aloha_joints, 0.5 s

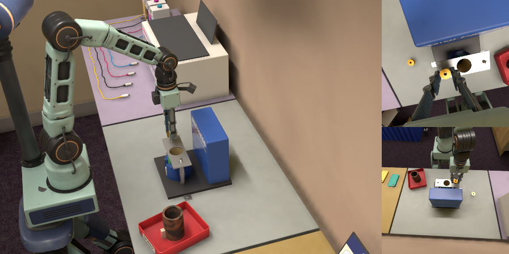R joints -16 7 -3 121 0 53 -168, 393 89 154, -1 -1 -100, 4 -100 1, 31. Torso joints 332. Base. Camera 110 -1371 1279, 19 78 -60, 96 -27 -5
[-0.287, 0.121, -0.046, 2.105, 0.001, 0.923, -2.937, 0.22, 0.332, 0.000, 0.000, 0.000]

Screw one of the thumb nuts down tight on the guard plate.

[-0.287, 0.134, -0.044, 2.114, 0.002, 0.900, -2.936, 0.00, 0.332, 0.000, 0.000, 0.000]
